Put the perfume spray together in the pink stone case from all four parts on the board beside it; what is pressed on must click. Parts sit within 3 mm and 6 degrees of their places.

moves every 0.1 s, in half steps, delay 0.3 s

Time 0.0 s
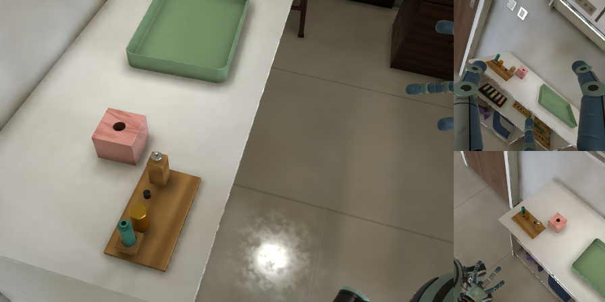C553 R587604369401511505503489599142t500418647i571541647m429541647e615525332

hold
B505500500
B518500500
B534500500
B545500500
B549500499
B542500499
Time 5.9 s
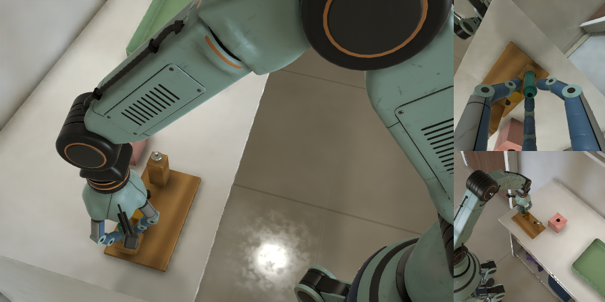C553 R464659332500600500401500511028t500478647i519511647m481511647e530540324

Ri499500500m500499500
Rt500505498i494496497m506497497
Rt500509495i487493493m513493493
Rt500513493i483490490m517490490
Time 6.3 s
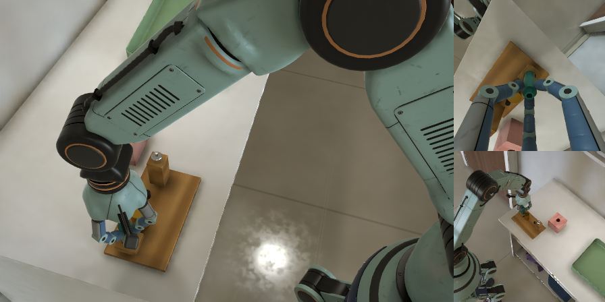C553 R464659332500600500401500511020t500482647i516509647m484509647e530540324

R500496500
R500478500t500511494m516491491
R501454502i485491491
R497434517
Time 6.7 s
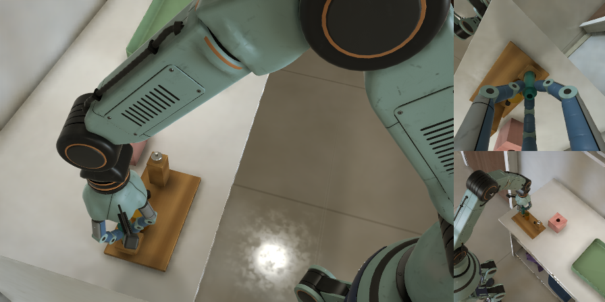C553 R464659332500600500401500511018t500484646i515509646m485509646e530540324

R493424535
R488436560
R483456578499498498500
R480474593
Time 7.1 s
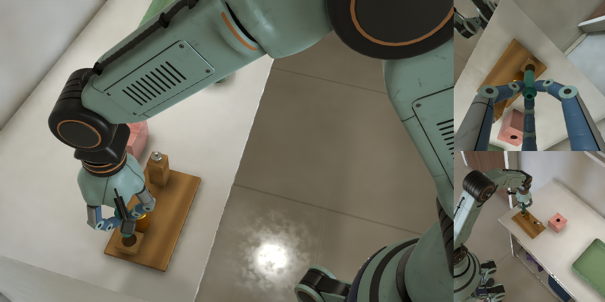C553 R464648335500600500401500511018t500483646i515509646m485508646e534537324

R481488595500500500500
R482496597
R480498598
R479500600
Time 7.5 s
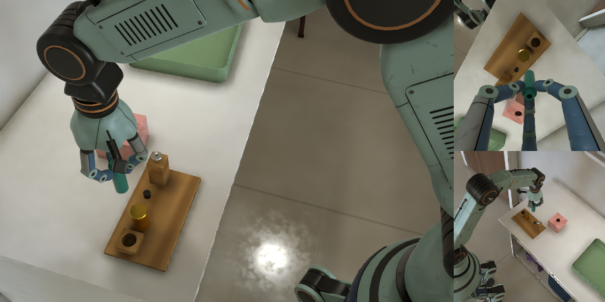C553 R461640352500600499400500510018t500483646i515509646m485508646e535537329

R479502596
R481506590
R484508584
R488514564
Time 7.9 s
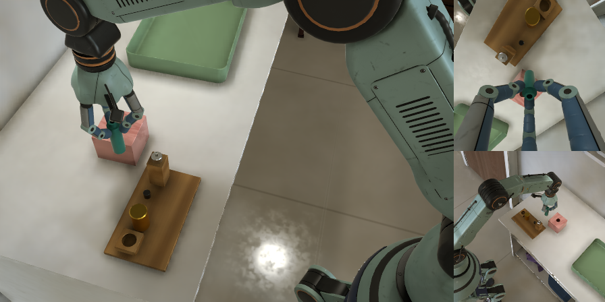C553 R456639374500600499401500510017t500483646i515509646m485508646e530544338

R493518539
R496512518
hold
hold
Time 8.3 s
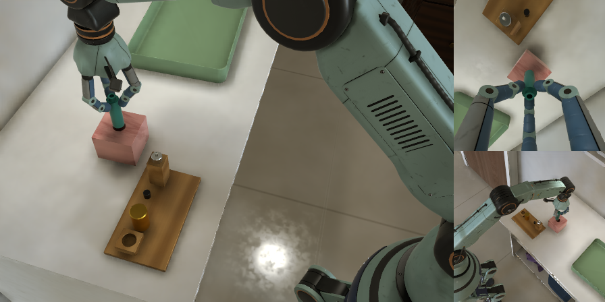C553 R453642390500600499401500510017t500483646i515509646m485508646e525554347

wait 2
R499502498
R501508497t500511495m517492491
R501516497503500501500
R499524498
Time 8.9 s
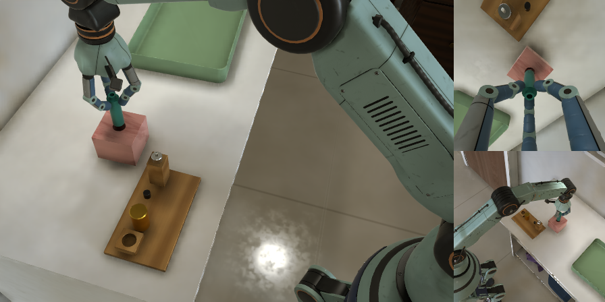C553 R453642391500600499401500510017t500483646i515509646m485508646e525556348

R499532498
R500538500
R500546500
R502552499
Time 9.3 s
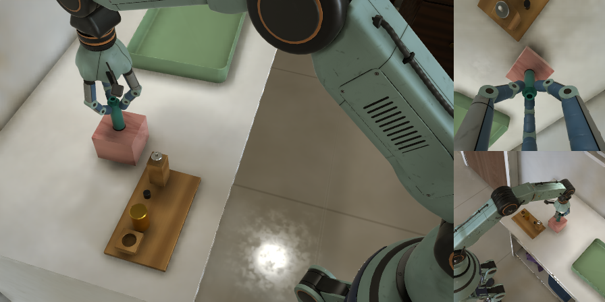C553 R453646390500600501401500510017t500483646i515509646m486509646e524556348

R502544499
R500526500
R500514500
hold
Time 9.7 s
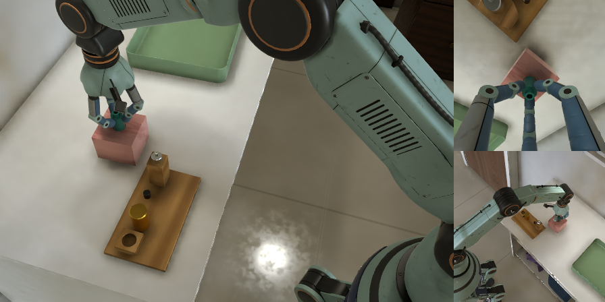C553 R453656390500600501401500510017t500483646i515508646m486509646e522560349

hold
Rt500506498i492495496m508496496
Rt500499500i499500500m500499500
Rt500498500i502501500m498501500
Rt500496500i503502500m497502500
Rt500496500i504502500m497502500
Rm497502500
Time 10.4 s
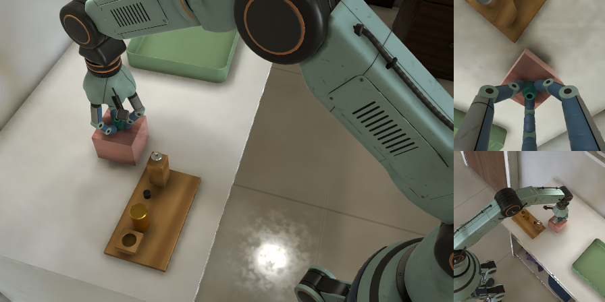C553 R453659390500600501401499510019t500483646i515509646m485509646e521561349

Rt500497500m497502500
Rt500497500i502501500
R500490500i502501500
R500466500i503502500
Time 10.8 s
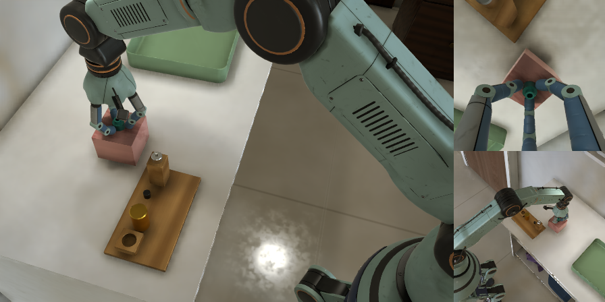C553 R453659390500600501401499510026t500479646i518510646m482510646e521561349

R510448488t500498501i503502501m497502501
R531444469t500498501
R551458450499500498500
R563476439m499500500
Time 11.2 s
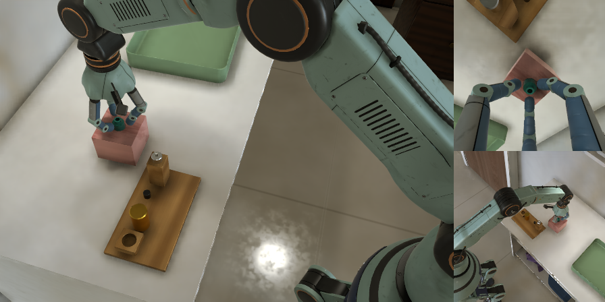C553 R453655390500600501401499510030t500476646i520512646m480512646e522560349

R566492435t500499500
R562500437497500499500
R552504447
R536506464
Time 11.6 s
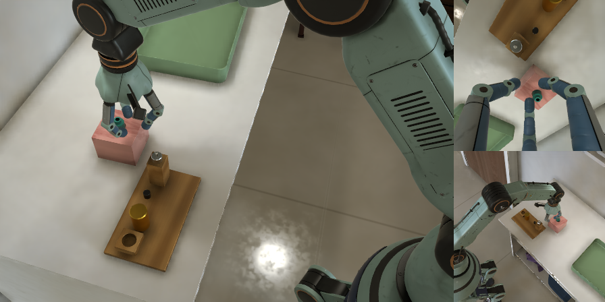C553 R465647379500600501401500510035t500475647i522513647m478513647e531546342

R521506480
R509504491
hold
hold
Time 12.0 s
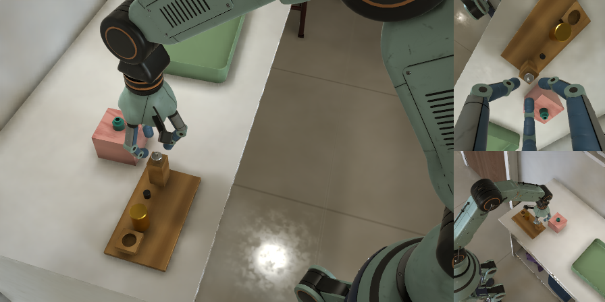C553 R474648369500600500401500510035t500474647i522513647m478513647e538537337

hold
R500520500t500503499i497498499m503498499
R500536500t500508497i490494496m510494496
R500538500t500505500i496498500m504498500
R500530500i498499501m502499501
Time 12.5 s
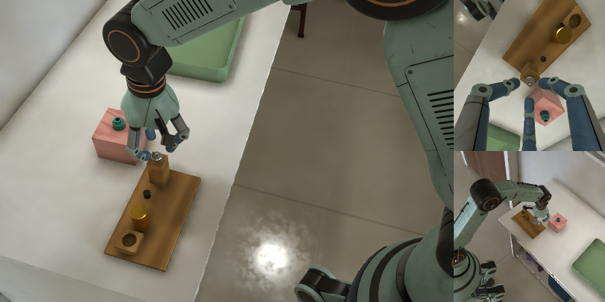C553 R475649368500600500401500510035t500474647i522513647m478513647e539537336

R502518499t500501502i499500502m500500502
Rt500503501i497498501m503499501
Rt500505500i496498500m504498500
Rt500505500i496497500m504498500
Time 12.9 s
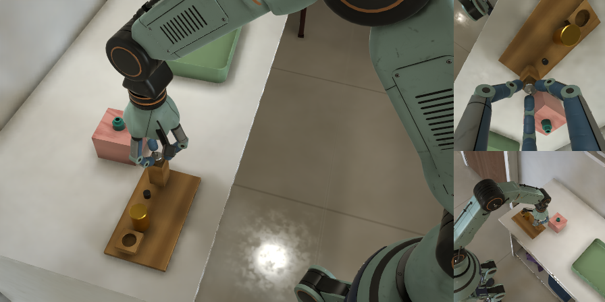C553 R475656368500600500401500510024t500480646i517510646m483510646e536540338

Rt500505500i499500500m501500500
Rt500510495i487492493m513493493
Rt500519488i475485482m525485482
Rt500526482i466480471m534480472
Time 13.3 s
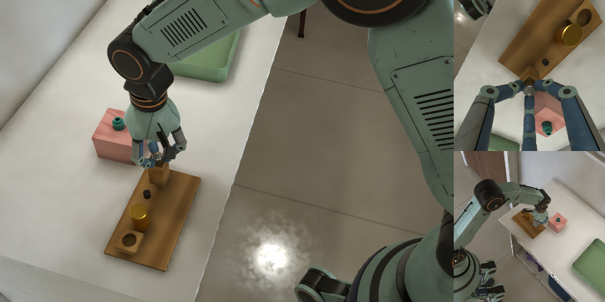C553 R475656368500600500401500510018t500483647i515509647m485509647e536540338

R497496499i467481472m533481473
R497472499t500524484i467482473m532482474
R500444500t500524485
R500420500
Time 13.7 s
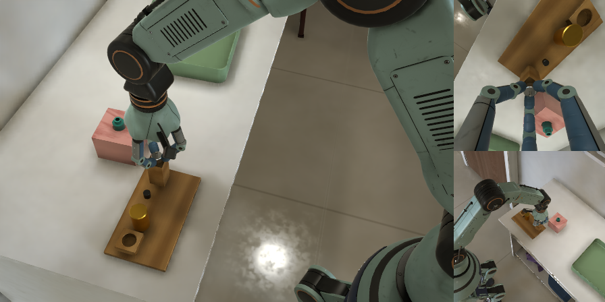C553 R475657368500600500401500510014t500486645i513507646m486508646e536540338

R496414504
R479432524
R456456547
R440480559
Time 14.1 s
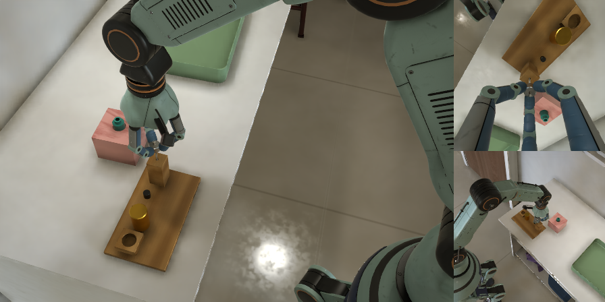C553 R475646368500600500401500510013t500487645i513508646m487508646e540536335

R435494567
R439502565
R442506558
R456510545
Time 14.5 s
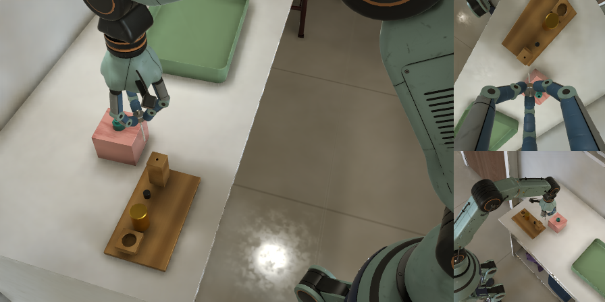C553 R467635377500600499401500510013t500487645i513508646m487508646e537539338

R472510530
R488506515
R496502504
hold
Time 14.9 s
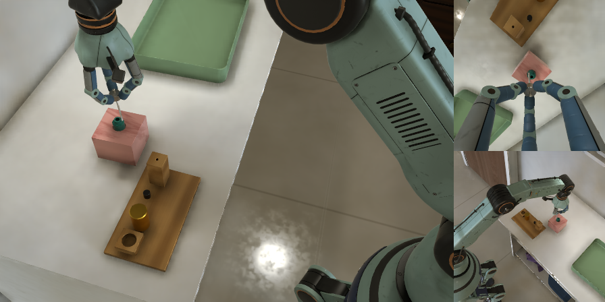C553 R455636389501600499401501510013t500487645i513508646m487508646e527552346

hold
R500502500501502502500
R499506498502502504500t500523486i466483473m533482474
R501520497503500505500
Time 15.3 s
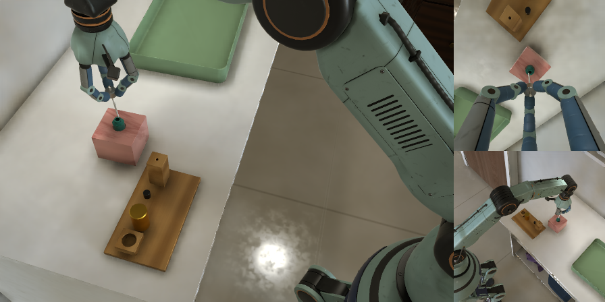C553 R453636391500600499401500510013t500487645i513508646m487508646e526554347

R501538497
R502556499499498503500
R500566500
R500556500
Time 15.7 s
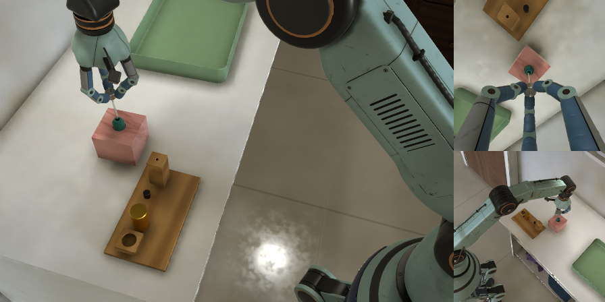C553 R453638390498600501401498511013t500487645i513508646m486508646e526553347

R500540500
R502520499
hold
hold
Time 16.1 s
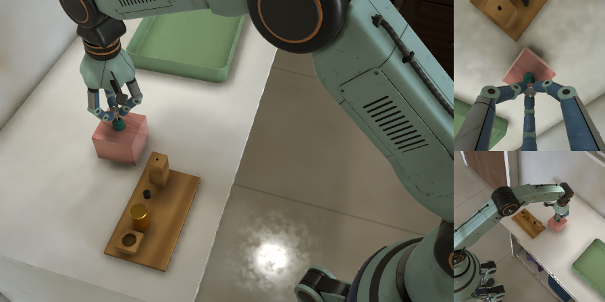C553 R453651390497600500401497510014t500487645i513508646m486508646e524556348

Rm534483474
hold
R500500500503500501500
hold
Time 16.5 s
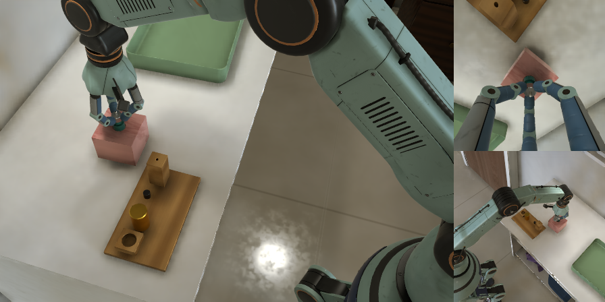C553 R453653390497600500401497510014t500487645i513508646m486508646e524557348

R500502500503500501500
R500508500
R500512500
R500514500
